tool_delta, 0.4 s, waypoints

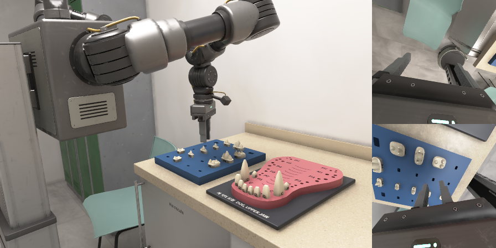R 52 281 974, 0 100 0, -40 0 -92, 27. L -360 132 1416, 0 100 0, 65 0 -76, 110. Base. Camera 400, -1 23 97, 100 5 0

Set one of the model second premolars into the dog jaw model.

R429463531500500555500 L500500500 B500500500
